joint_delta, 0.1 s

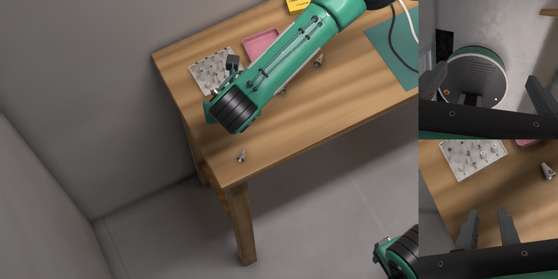R joints 41 48 -48 77 36 -101 -55, 587 -535 861, -15 -47 -87, -95 30 1, 26. L joints 56 13 -74 98 -122 100 -102, 499 -37 929, 0 0 -100, 0 -100 0, 110. Torso joints 739. Camera 817 134 2186, -11 -42 -90, -90 43 -10

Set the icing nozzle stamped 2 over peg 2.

R487488546496551507539500
